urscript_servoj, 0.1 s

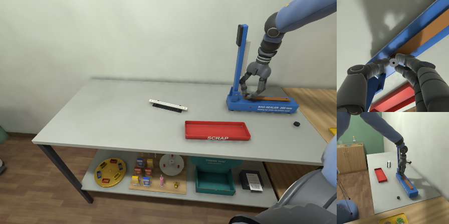R joints -20 132 -17 101 -39 32 -78, 605 -746 101, 2 4 -100, -96 -27 -3, 13, tips 0 -20 176, 15 15 178, -15 16 178. Torso joints 565. Camera 130 -44 589, 69 -32 -65, -42 -91 0
servoj([-0.3488, 2.3001, -0.2896, 1.7586, -0.6894, 0.5631, -1.3630])
rq_move(234)
set_thumb([0.000, -0.020, 0.176])
set_index([0.015, 0.015, 0.178])
set_middle([-0.015, 0.016, 0.178])
set_torso([0.565])

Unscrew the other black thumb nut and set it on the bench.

servoj([-0.3549, 2.3268, -0.3166, 1.7654, -0.6332, 0.5738, -1.5660])
rq_move(255)
set_thumb([0.000, -0.019, 0.176])
set_index([0.015, 0.014, 0.177])
set_middle([-0.015, 0.015, 0.177])
